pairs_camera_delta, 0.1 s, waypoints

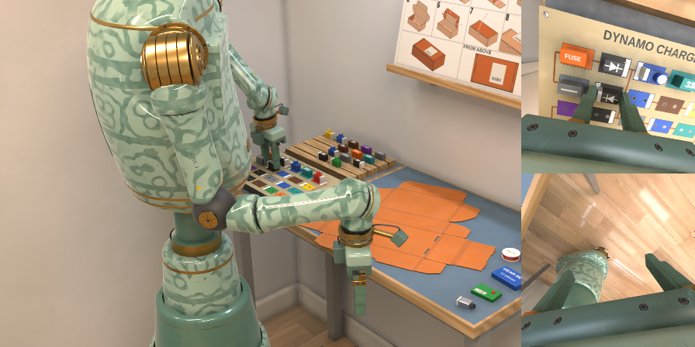R 195 239 1492, 7 90 43, -2 43 -90, 110. L 33 -33 2175, 14 87 47, 59 31 -75, 36. Base. Camera 927, -7 -90 -43

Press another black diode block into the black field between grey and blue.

R: position x=-1 y=+1 z=+0 | L: position x=+0 y=-3 z=-2 rotation rx=-0.1 ry=+0.3 rz=+0.4 grip=+5 | base forward=+0 left=+0 turn_left=+0.0
